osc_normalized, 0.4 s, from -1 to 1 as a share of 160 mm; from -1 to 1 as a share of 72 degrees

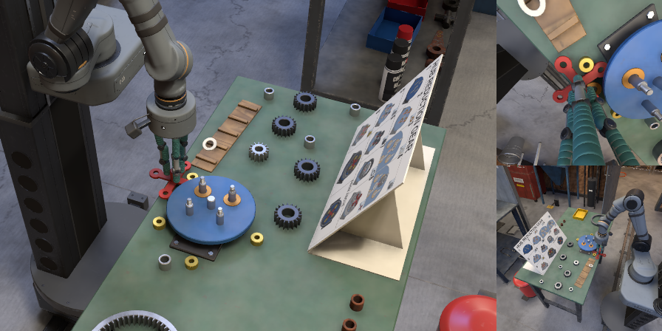R 357 -176 39, 0 0 -100, 100 9 0, 21. Base. Camera 854 -1175 1135, -22 68 -70, 94 34 3

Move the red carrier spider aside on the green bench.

[0.009, -0.132, -0.037, -0.004, 0.000, 0.052, 0.80, 0.000, 0.000, 0.000]
